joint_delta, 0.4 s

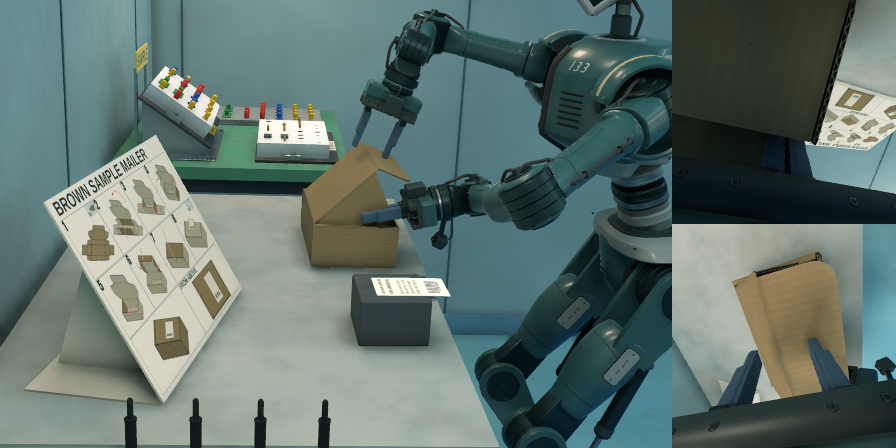R joints 102 21 -93 101 81 -86 -10, 489 -34 1000, 35 -1 -94, -94 0 -35, 54. L joints 66 36 -104 119 -21 -89 104, 507 110 899, 98 3 -19, -3 100 -1, 2. Torso joints 358. Base. Camera 709 1755 1398, -8 -95 -30, -100 7 4

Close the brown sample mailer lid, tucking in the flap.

R505450531328637431349527 L499508494505483514512498 T501
